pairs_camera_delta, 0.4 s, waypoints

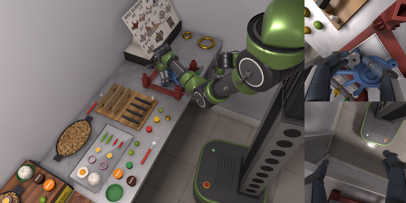R 384 -126 1478, 8 59 80, 4 80 -59, 126, tips 0 -74 145, 12 73 147, -12 73 146. L 62 -129 1426, 13 69 71, -28 -66 70, 32, tips 0 25 146, 12 -24 146, -12 -24 147. Base. Camera 2011, -9 -59 -80

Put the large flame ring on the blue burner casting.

R: position x=+0 y=+0 z=+0 thumb thumb_x=+0 thumb_y=-1 thumb_z=+0 index index_x=+0 index_y=+1 index_z=+0 middle middle_x=+0 middle_y=+0 middle_z=+0 | L: position x=+0 y=+0 z=+0 grip=-15 thumb thumb_x=+0 thumb_y=-8 thumb_z=+0 index index_x=+0 index_y=+7 index_z=+0 middle middle_x=+0 middle_y=+8 middle_z=+0 | base forward=+0 left=+0 turn_left=+0.0
